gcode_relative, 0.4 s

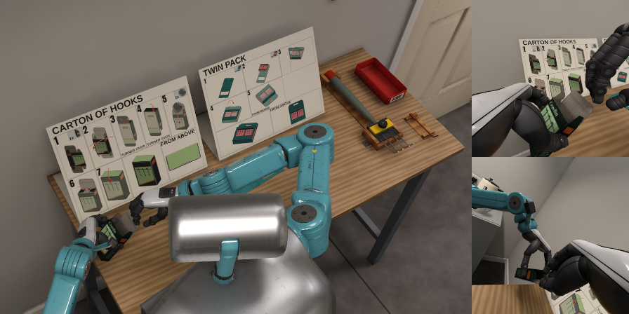R 392 -53 193, 17 37 -91, 68 63 38, 8, tips 15 35 124, 21 58 126, 4 58 125. L 439 9 125, -9 -64 -77, -99 15 0, 58, tips 15 -10 124, 21 -83 125, 3 -83 125. Base. Camera -318 417 1567, 42 -45 -79, -65 -76 9

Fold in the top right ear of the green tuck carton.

T1 G91 G1 X-10.1 Y-0.7 Z-6.4 A2.4 B-6.1 C14.0 S7.6
T2 G91 G1 X0.0 Y0.0 Z0.0 A0.0 B0.0 C0.0 S43.2
